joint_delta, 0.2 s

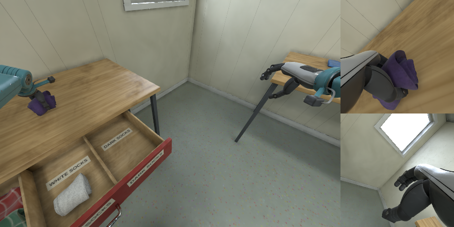R joints 39 62 -1 119 54 -60 21, 596 -360 982, 49 8 -87, 85 15 50, 59, tips 15 10 124, 21 84 125, 4 84 125. L joints 95 44 -76 27 53 -60 49, 670 622 821, 0 0 -100, -52 -86 0, 27, tips 15 -28 124, 21 -70 125, 4 -71 125. Torso joints 173. Base. Head 0 45. Camera 211 0 1227, 71 0 -71, 0 -100 0

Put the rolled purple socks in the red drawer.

R500500500500500500500501t500500500i500500500m500501500 L526530457559521473524499t500500500i500501500m500501501 B500500500
